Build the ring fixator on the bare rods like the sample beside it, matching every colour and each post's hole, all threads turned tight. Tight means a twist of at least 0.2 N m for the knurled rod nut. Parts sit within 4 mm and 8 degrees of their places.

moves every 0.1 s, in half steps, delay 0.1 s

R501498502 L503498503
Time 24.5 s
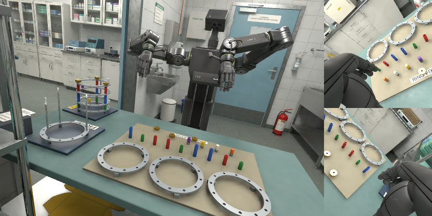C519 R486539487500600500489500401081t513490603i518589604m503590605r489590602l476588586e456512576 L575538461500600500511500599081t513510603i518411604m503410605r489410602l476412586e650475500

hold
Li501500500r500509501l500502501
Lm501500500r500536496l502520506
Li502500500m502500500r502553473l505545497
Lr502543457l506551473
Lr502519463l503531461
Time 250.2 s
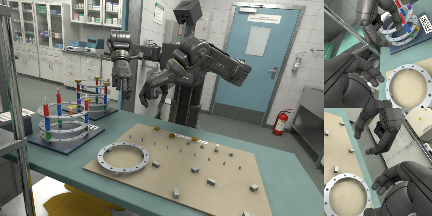C519 R475549405500600500533500406030t512518605i520561605m506560605r492534555l482533550e453516500 L501549390500600500599500515030t512482605i520440606m505439605r492466555l482467550e579520439

R497618505 L497618505
R496622507 L497624505
R496622507 L499622506e492554508
R499612506e516554500 L499612506
R499598506e519544498 L499598506
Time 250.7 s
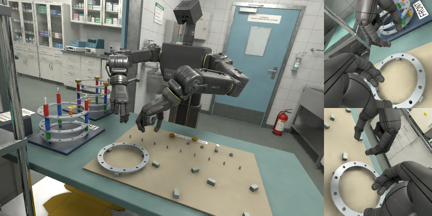C519 R474573406500600500533500406030t512518605i520561605m506560605r492534555l482533550e454529501 L500573390500600500599500515030t512482605i520440606m505439605r492466555l482467550e579531440

R499576504 L499578506
R501556504 L501556504
R501534504 L501532504
hold
hold
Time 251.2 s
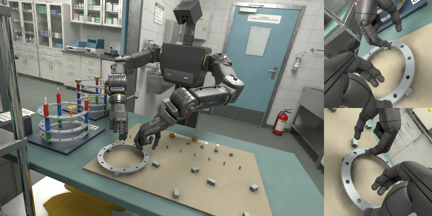C519 R474586406500600500533500406030t512518605i520561605m506560605r492534555l482533550e456534501 L500586390500600500599500515030t512482605i520440606m505439605r492466555l482467550e578536442

hold
hold
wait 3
R503496505
hold
hold
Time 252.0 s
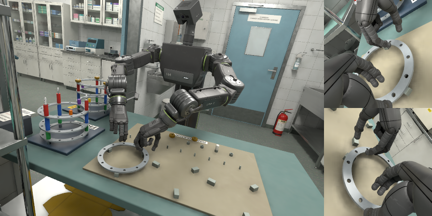C519 R474587406500600500533500406030t512518605i520561605m506560605r492534555l482533550e456534501 L500587390500600500599500515030t512482605i520440606m505439605r492466555l482467550e578536442

hold
R499510504 L501510502500498500500
R499520504500502498500 L504520501
R501530504 L503530503
R501532504 L501532502
R501528504 L501528504
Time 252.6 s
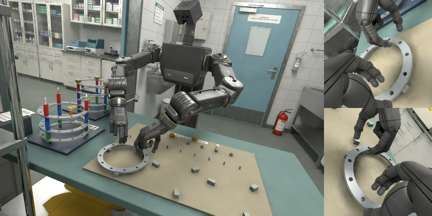C519 R474590406501600500532500405030t512518605i520561605m506560605r492534555l482533550e457536501 L500590390500600500599500516030t512482605i520440606m505439605r492466555l482467550e577538442

R501522504t500504500i500497500m500497500 L501522504t500495500i500504500m500503500
R501514504t500507500i500495500m500495500 L501514504t500493500i500506500m500505500
R501508504i500495500m500495500 L501508502t500493500i500506500m500505500
Rt500506500i500494500m500495500 Lt500494500i500507500m500505500
Rt500505500i500494500m500495500 Lt500495500i500507500m500505500
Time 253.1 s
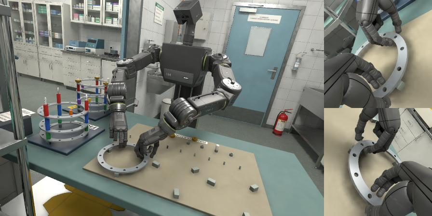C519 R475594406501600500532500405019t512524605i520556605m506555605r492534555l482533550e459538500 L500594390500600500599500516018t512475605i520446606m505444605r492466555l482467550e577540443

Rt500502500i500494500m500495500 Lm500505500
Rt500503499i500499499m500498499 Lt501495498m500501499
Rt501509497i499497498m499496498r500500499l501500499 Lt501489496i499505497m500503498r500500499l500500499
Rt501515495i499495498m499494497r500500497l500500498 Lt501484494i498508496m499506497r500500497l500500498
Rt502517494i499493498m499492497l501500498 Lt501484494i498509496l501500498
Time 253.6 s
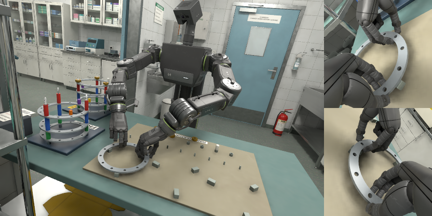C519 R475594406501600500532500405014t512527604i520552605m505554606r492534553l482533549e459538500 L500594390500600500599500516013t512473604i520448605m505446605r492466553l482467549e577540443

Rl501500498 Lt501485495l501500498
Rt502515495i498492498r500500498l501500498 Lt502485495m500507497r500500498l501500498
Rt502513496i498493498m500493497r500500498l500500498 Lr500500498l500500498
Rt503515495m500492496r500500498l500500498
Rr500500498l500500498 Lr500500498l500500498
Rt503514496m499493497r500500498 L501498504
Rt503515495m499492497r500501498l500500498 Lr500500498l500499498
hold
Rl500501499
Rr499501499 Lr499499499l500499499
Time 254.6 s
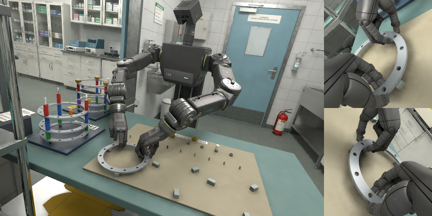C519 R475594406501600500532500405013t512527604i519552605m505553605r492535548l482534543e459538500 L500594390500600500599500516013t512473604i520448605m505447605r492466548l482466543e577540443

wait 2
R499488506498500501500 L501488504498500500500
R501476506497500503500 L501476506496500501500r500499499l500499499
R501454506493500504500t503513496i500494498m500493497r500501499l500501499 L501454506493500503500
R501436506490500506500t503510497i500495499m500494498 L503436507491500504500
R503422507490502506500 L503420505490502506500
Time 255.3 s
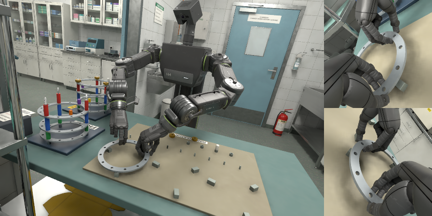C519 R474589406498600497532498405013t512527604i520552605m506554605r491536547l482535543e455535502 L500589390499600497599502516013t512473604i520448605m505447605r492465547l482465543e580538442

R504412507491504504500i499495498 L503410503492504506500
R509404506493506503500t502512497i499494498m499493497e477450503 L506402499495506505500
R513396505495510503500t502513496i499493498m499492497e484442498 L507396497495508503500
R517392506498512501500t502515495i499492498m499491496e491438496 L512392494498512501500
R519390505500514502500 L512390494498514501500
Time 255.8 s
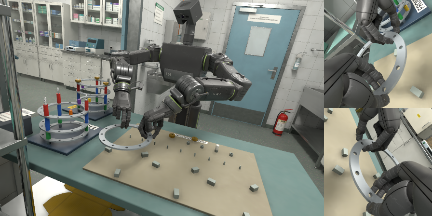C519 R476570406496600493528494404013t512527604i520552605m505554606r491536547l482535542e449525503 L501570389496600493599505512013t512473604i520448605m505447605r492465547l482465543e584531440

R521388505500514500500 L514388493500514502500
R528390504500514500500 L518390492500514500500e483444492
R545398502500516500500 L536398488500516500500e493444494
R566412499500516500500 L555412486500516500500
R589438496500516500500 L578438483500516500500e529462500
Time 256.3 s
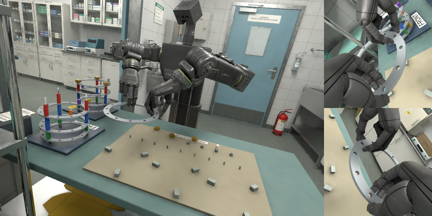C519 R483549406495600494518495402013t512527604i520552606m505554606r491536547l482535542e452514501 L507549387495600493600505501013t512473604i520448605m505446605r492465547l482465543e584521439

R606464494500514500500 L595464481500516500500e543468502
R615486492500514500500 L605484481500514500500e551478502
R617496490498514500500 L609496482500512500500
R615502490498512500500 L609502482500512500500
R615504490498512500500 L606504484500512500500
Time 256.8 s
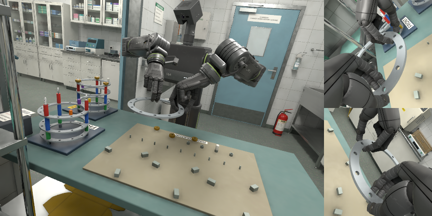C519 R506545403494600494508495400013t511527604i520552606m505553605r491536547l482535542e467510494 L527545382494600494599506492013t512473604i520448605m505447605r492465547l482465543e595517440

R611506491500512500500 L602504485500512500500
R604504493500510500500 L595506487500510498500
R583504497498508500500t505515495i498493497 L576504491500508498500
R560502499498506500500 L555500494500506500500
R533500501 L529498499e505458503
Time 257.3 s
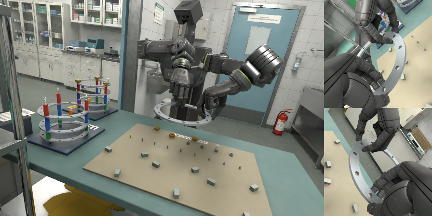C519 R524546401494600495502495400013t511527604i520551605m505553605r491536547l482535542e482510491 L544547379493600495599506485013t512473604i520448605m505447605r492465547l482465543e601516441

Re527494498 Le502468500
hold
hold
L501498504
hold
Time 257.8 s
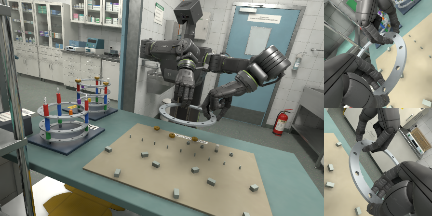C519 R527547401494600495501495400013t511527604i519551605m505553605r491536547l482535542e487509490 L546547378493600495599506484013t512473604i520448605m505447605r492465547l482465542e603511441

B501497499
B503490496
B506479492
B508468488
B511458485
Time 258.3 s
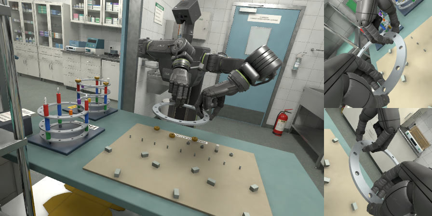C519 R516547403493600495499495400013t511527604i519551605m505553605r491536547l482535542e476509494 L535547380493600495598506482013t512473604i520448605m505447605r492465547l482465543e592511442

B513449482
B515443479
B516439477
B516437476
B516437477
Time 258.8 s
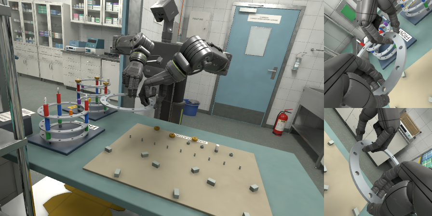C519 R472547415494600495491495401013t511527604i519551605m505553605r491536547l482535542e441509508 L489547391493600495596506474013t512473604i520448605m505447605r492465547l482465542e552511448

B516438477
B515442478
B513448481
Lt501486495r500499500 B511456484
B509465487
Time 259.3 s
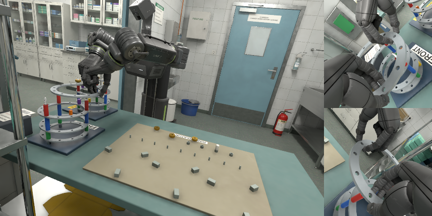C519 R431547430494600496483494402013t511527604i519551605m505553605r491536547l482535542e409509525 L447546404493600496594506467013t512473604i520448605m505447605r492465547l482465542e514511456

R506498501500502502500 B507475490
B504486495
hold
hold
hold
